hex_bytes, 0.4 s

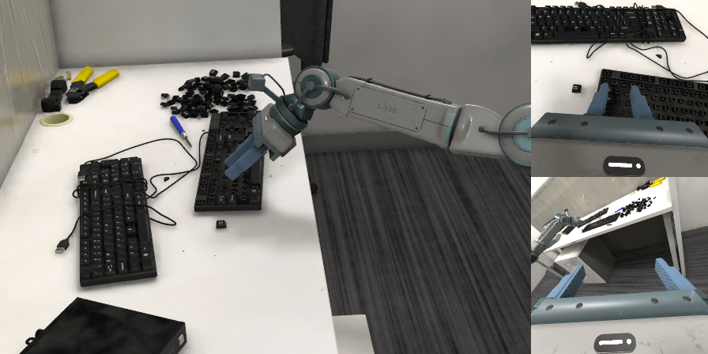R 590 567 2094, -84 30 -45, -32 39 86, 110. L -86 699 1385, -74 67 -4, -5 0 100, 34. Camera 1519, -2 46 89, 100 4 0

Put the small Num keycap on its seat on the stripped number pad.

8017FB80080080080000079B52191C80B8197DBB0D
